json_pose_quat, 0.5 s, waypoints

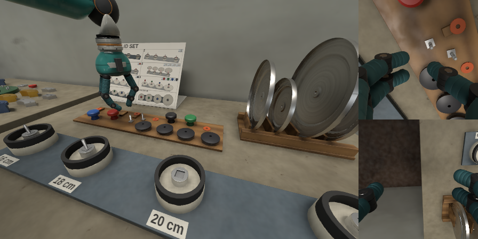R 308 -422 338, 0 1 -100, -1 100 1, 80, tips 0 -49 145, 12 48 147, -12 48 147. L 502 319 80, -1 0 -100, 88 -48 -1, 20, tips 0 19 146, 12 -18 147, -12 -18 146. Base. Head 18 29. Camera 194 28 234, 83 27 -48, 31 -95 0
{"right": {"position": [0.308, -0.422, 0.338], "rotation": [0.002, 0.005, -1.000, -0.004], "gripper": 0.080, "thumb": [0.000, -0.049, 0.145], "index": [0.012, 0.048, 0.147], "middle": [-0.012, 0.048, 0.147]}, "left": {"position": [0.502, 0.319, 0.080], "rotation": [0.004, -0.859, -0.512, 0.001], "gripper": 0.020, "thumb": [0.000, 0.019, 0.146], "index": [0.012, -0.018, 0.147], "middle": [-0.012, -0.018, 0.146]}, "base": [0.000, 0.000, 0.000], "head": [0.316, 0.504]}

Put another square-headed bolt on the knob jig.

{"right": {"position": [0.308, -0.422, 0.339], "rotation": [0.001, 0.005, -1.000, -0.005]}, "left": {"position": [0.525, 0.323, 0.066], "rotation": [0.000, -0.866, -0.501, -0.005], "gripper": 0.019, "middle": [-0.012, -0.017, 0.146]}, "head": [0.314, 0.503]}
